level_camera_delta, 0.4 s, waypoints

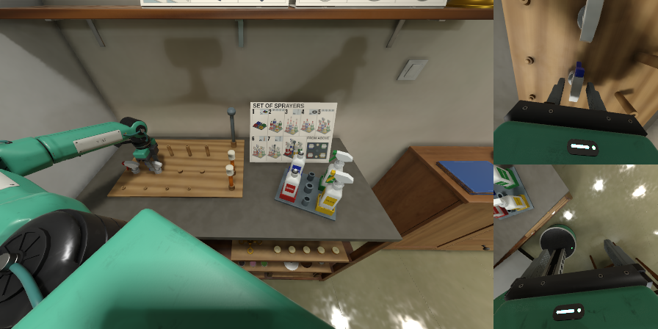R 514 194 89, 0 100 0, 87 0 -49, 110. L -441 569 549, 0 100 0, 1 0 100, 44. Base. Head 29 46. Camera 1488, 0 72 70, 100 0 0

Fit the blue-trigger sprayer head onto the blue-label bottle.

R500500500500500500500 L501500500500500500460 B500500500
